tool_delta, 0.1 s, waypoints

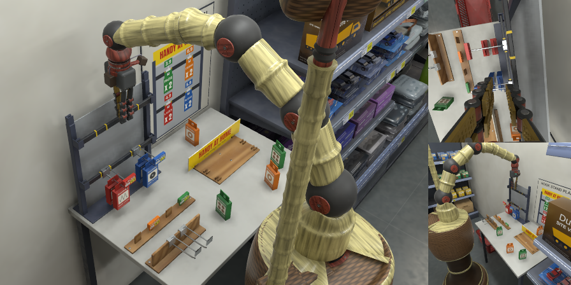R -226 1064 1331, 0 100 0, -70 0 72, 20. Camera 1447, 4 66 75, 100 -6 0

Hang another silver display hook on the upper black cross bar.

R509403555500500547504
